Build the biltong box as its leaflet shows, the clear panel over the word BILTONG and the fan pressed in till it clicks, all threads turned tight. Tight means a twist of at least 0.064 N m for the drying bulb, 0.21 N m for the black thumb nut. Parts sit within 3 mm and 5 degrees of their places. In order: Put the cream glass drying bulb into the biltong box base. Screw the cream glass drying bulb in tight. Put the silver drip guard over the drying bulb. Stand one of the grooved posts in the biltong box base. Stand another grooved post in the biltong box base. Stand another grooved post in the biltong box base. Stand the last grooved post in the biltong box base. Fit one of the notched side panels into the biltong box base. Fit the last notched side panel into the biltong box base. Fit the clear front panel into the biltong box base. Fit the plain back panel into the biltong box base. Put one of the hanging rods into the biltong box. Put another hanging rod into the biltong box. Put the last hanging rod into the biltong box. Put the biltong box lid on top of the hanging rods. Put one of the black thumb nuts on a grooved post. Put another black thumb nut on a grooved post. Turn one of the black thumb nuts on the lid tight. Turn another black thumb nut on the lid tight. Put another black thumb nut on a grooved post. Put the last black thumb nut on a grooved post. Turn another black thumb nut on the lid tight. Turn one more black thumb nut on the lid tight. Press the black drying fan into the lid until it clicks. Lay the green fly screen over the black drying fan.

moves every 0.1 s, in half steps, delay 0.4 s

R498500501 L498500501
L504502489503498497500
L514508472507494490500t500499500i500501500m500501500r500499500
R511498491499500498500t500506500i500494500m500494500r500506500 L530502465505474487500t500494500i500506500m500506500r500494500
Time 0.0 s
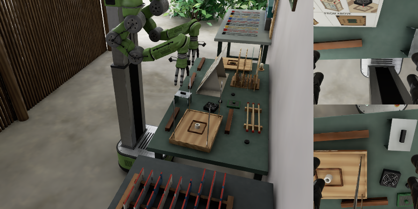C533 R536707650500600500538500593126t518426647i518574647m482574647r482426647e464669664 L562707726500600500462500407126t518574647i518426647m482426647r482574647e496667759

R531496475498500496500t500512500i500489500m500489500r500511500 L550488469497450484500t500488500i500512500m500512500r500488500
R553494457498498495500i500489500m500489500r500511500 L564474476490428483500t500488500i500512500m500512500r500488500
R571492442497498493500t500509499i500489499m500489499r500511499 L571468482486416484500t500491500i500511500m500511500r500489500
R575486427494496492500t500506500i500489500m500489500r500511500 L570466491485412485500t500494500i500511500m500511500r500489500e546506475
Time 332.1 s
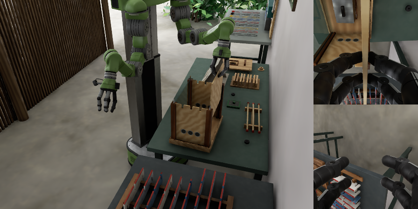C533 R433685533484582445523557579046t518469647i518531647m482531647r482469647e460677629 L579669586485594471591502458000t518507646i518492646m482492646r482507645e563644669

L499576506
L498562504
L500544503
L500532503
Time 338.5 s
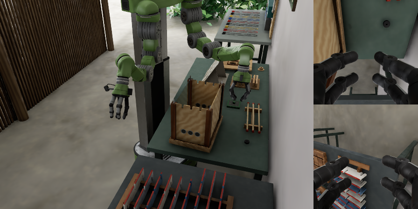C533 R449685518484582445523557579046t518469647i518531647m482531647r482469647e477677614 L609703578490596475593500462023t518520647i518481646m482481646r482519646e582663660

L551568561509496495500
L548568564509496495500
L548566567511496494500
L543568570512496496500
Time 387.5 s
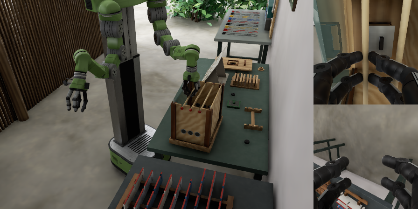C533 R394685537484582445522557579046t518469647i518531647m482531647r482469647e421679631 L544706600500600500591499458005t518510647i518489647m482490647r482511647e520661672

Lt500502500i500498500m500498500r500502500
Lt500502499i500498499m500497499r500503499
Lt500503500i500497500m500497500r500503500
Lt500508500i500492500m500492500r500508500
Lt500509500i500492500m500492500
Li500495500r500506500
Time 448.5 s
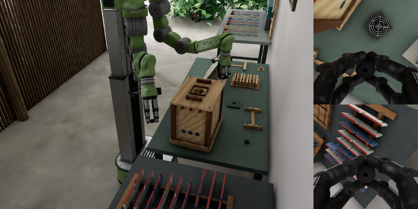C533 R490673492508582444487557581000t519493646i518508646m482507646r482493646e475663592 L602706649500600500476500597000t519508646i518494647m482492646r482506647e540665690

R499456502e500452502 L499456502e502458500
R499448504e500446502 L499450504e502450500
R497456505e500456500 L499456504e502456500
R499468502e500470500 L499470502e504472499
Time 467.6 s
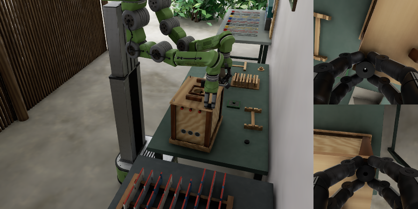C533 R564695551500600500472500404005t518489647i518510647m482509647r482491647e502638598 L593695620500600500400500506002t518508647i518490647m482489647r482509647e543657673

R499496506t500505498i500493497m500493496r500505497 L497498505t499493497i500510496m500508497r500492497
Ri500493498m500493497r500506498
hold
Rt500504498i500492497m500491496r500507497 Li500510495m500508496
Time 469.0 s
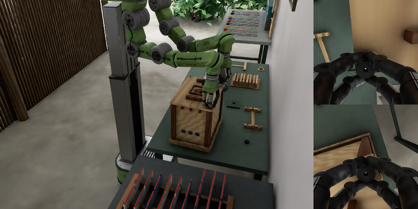C533 R564695551500600500429500430000t519493645i518507646m482507646r482494646e502641598 L593696620500600500416500555000t519505646i518493646m482493646r482506646e543657674

R497496505500618500500 L497498505500618500500
R499496504500618500500 L497498505500616500500
R499496504500618500500 L497498505500616500500
R499496504500618500500 L497498505500618500500
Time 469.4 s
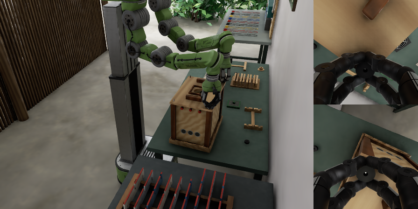C533 R564695551500600500400500506000t519493646i518507646m482506646r482494646e503645598 L593696620500600500484500599000t519503646i518494646m482493646r482506646e542655674

R499496504500618500500 L497498505500618500500
R499496504498616500500 L497498505500616500500
R499496504500616500500 L497498505500616500500
R497496503500618500500 L497498505500618500500
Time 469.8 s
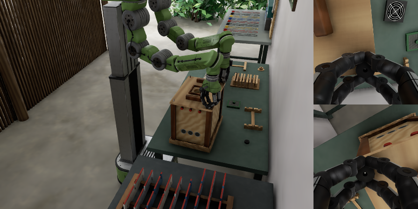C533 R564695551500600500437500578000t519494645i518505645m482506646r482494646e503650597 L594696620500600500562500578000t519503646i518495646m482493646r482506646e542653675

R497496503500618500500 L497498505500618500500
R497496503500616500500 L497498505500616500500
R497496505500616500500 L497498505500616500500
R497496505500616500500 L497498505500618500500
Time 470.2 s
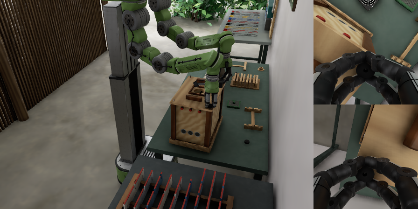C533 R564695551500600500515500599000t519494645i518504645m482506646r482494646e504654597 L594696620500600500600500507000t519503646i518495646m482494646r482506646e541650675

R497496505500618502500 L497498505500618500500
R495496505500616500500 L497498505500616500500e499464502
R495496505500618500500 L497498505500616500500
R495496505500618500500r500509497 L497498505498618500500
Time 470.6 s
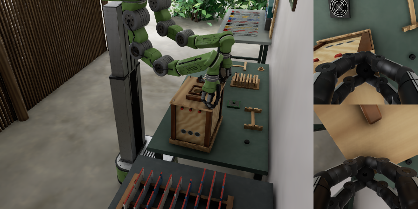C533 R564695551500600500583500556000t519494645i518504645m482506646r482494646e505658596 L594696620500600500572500431000t519503646i518495646m482494646r482506646e541647675

R496496507502618500500 L497498505498618500500
R498496507500616500500 L497498505498618500500
R498496507500616500500i500493497m500490496 L497498505500618498500
R498496507500608500500 L497498505500608500500i500509496m500509496r500490496
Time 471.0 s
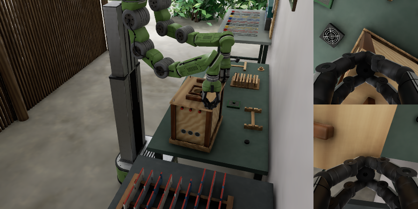C533 R564696551500600500597500476000t519495645i518505645m482506646r482494646e506660595 L594696620500600501498501400000t519503646i518495646m482494646r482506646e540641676

R498496507500570498500t499500500i500497499m500495498r500503498 L497498505500570500500t499499498i500505497m500505497r500494497
R498496507500530498500t499495501i500504501m500503500r500495500 Lt499506500i500497500m500498500r500502500
Rt499491502i500509502m500509501r500490501e497470505 Lt499511501i500491501m500492501r500508501
Rt499491501i500509501m500509500r500489501e497468503 L497498505498500500500t499511501i500491501m500492501r500509501
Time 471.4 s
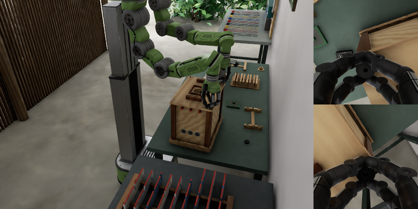C533 R564696551499600500548500412000t519495645i518505645m482505646r482496646e506660595 L594696620500600500424500435000t519503646i518495646m482494646r482506646e540637676

Rt500492501i500509501m500509501r500489502 Lt499510501i500490501m500491501r500509501
R499498502t500497500i500508501m500508501r500494501 Lt500505500i500492500r500504500
Rt501500500i500506501r500499500e499470502 Lt500501500i500494500m500498500r500501500
R498498500500492500500t500501500i500501500m500501500 L499498502500492500500t500499500i500499500m500501500r500499500
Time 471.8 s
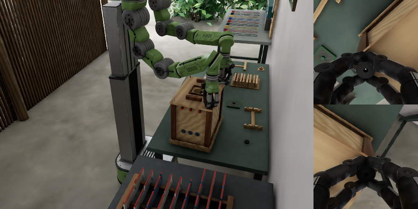C533 R564696551500600500517500401000t519491646i518508646m482507646r482494645e506661595 L593696620500600500408500461000t519507646i518493646m482492646r482508646e540636676

R498498500500454500500t500501500i500498500m500498500 L499498502500454500500i500502500
R499498502500410500500 L499498502500410500500
R497498505500388500500 L499496502500388500500
R497496505500384500500 L499498502500384500500
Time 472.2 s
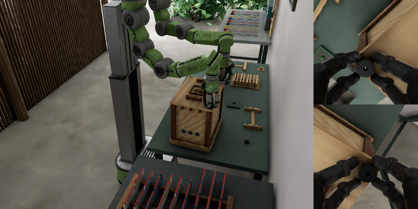C533 R564695552500600500518500402016t518484647i518517647m482517647r482484647e506661595 L593696620500600500408500462017t518516646i518483646m482484647r482516647e540636677

R499498502500382500500i500499500 L499498504502382500500
R499498502500384500500 L499498504502382500500
R499498502500382500500 L499498502500382498500
R499498502500384500500 L499498502500384498500
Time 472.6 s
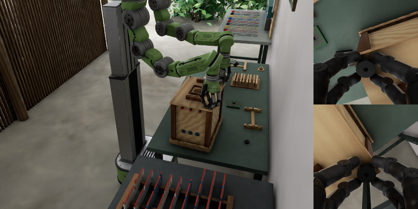C533 R564696551500600500564500423014t518485647i518515647m482515647r482485647e506659595 L593696620500600500439500421014t518515646i518485646m482485647r482515647e540638676

R499498502500384500500 L497498503500384500500
R499498504500382498500 L499498502500384500500
R499496502500382498500 L499498502500384500500
R497498503498384500500 L499498502500382500500
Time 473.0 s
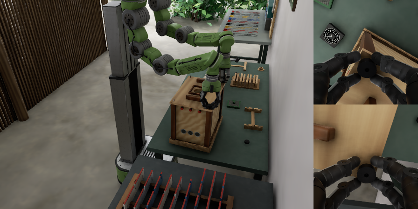C533 R564695551500600501600500496013t518485647i518514647m482515647r482485647e505656596 L594696620500600500518500402014t518515646i518485646m482485647r482515647e540642676

R499498502498384500500 L499498502500382500500
R499498504500382500500 L499498502500382500500
R499496502500382500500 L499498504500384500500
R499498502500384500500 L499500504500384500500
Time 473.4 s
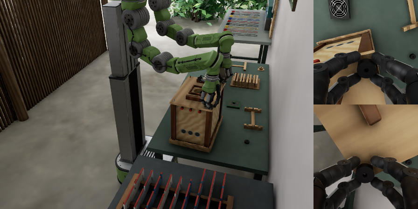C533 R564696552500600501570499571013t518485647i518514647m482515647r482485647e504652597 L593696620500600500584500446014t518515646i518485646m482485647r482515647e541646675

R499498502500384500500 L499498502500384500500
R499498502500384498500 L497498503500382500500
R499496502500384498500 L499498502500384500500
R497498503500384500500 L499498502500384500500
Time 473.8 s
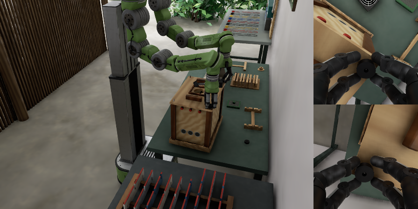C533 R564695551500600500494500600013t518485647i518514647m482515647r482485647e504649597 L593696620500600500596500527014t518515646i518485646m482485647r482515647e541649675

R497498505500384500500 L499498504500384500500
R499498502500382500500 L499498502500382500500
R499498502500382498500 L499498504500382500500
R499498502500382498500e500474500 L499498502500382500500
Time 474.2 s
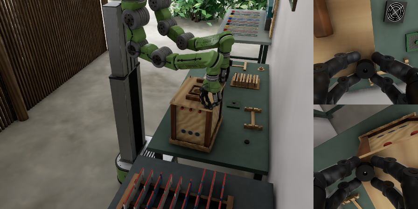C533 R564695551500600500422500563013t518485647i518514647m482515647r482485647e503645598 L593696620500600500545500589014t518515646i518485646m482485647r482515647e542652674

R499498502500384500500e500480500 L499498504500384498500
R499496502500384500500t500503500i500497500m500497500r500503500 L497498503500384498500t500497500i500502500m500503500r500497500e503508497
R499496502500382500500t500505500i500495500m500494500r500505500e502502500 L497498503500382500500t500495500i500504500m500505500r500494500e500500500
R499496502500390498500t500505500i500497500 L499496502500390500500i500505500m500505500
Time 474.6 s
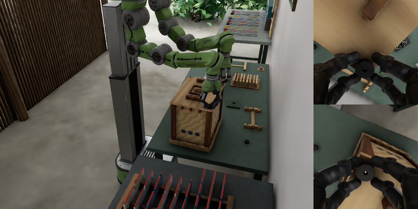C533 R564695551500600500401500485013t518485647i518514647m482515647r482485647e502641598 L593695620499600500464500593014t518515646i518485646m482485647r482515647e543655674

R497502505500430500500t500505500i500501500m500494500r500505500 L499500504500430500500t500495500i500505500m500505500r500494500
R499498504500472500500t499500500m500494500r500505500 L499498504500472500500t500495500i500505500m500505500r500494500
Rt500499500m500495500r500505500 L499498504t501500500i500505500m500501500
Rt500501500i500498499m500498499r500503500 Li500505500
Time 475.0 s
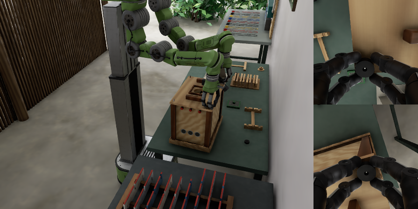C533 R564695551500600500445500417009t519488647i518513647m482513647r482487647e502638598 L593695620500600500407500536010t518513647i518486646m482487647r482513647e543656674

R499498504500508500500t500505498i500493497m500494496r500504497 L499498504500508500500t500497499i500503499m500505498r500496498
R499498502500546500500m500494496r500504497 L499498504500546500500t500492497i500508496m500510496r500491495
R499498502500590500500i500493497m500493496r500504497 L497500505498588500500t500490497i500511495m500513495r500488494
R499496502500612500500t500505498i500493498m500493497r500505498 L497498505498612500500m500511495
